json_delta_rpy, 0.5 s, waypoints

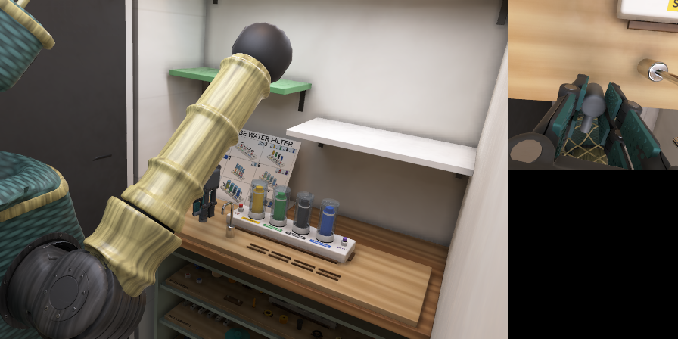R 716 -36 915, 1 0 -100, -29 -96 0, 24. Base. Camera -315 -625 1479, 87 36 -33, 41 -91 9

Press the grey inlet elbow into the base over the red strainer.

{"arm": {"position": {"x": 77.8, "y": -44.5, "z": 23.1}, "rotation": {"roll": 0.5, "pitch": 0.0, "yaw": -44.7}, "grip": 0.13}, "base": {"forward": -0.1, "left": 0.0, "turn_left": 0.0}}
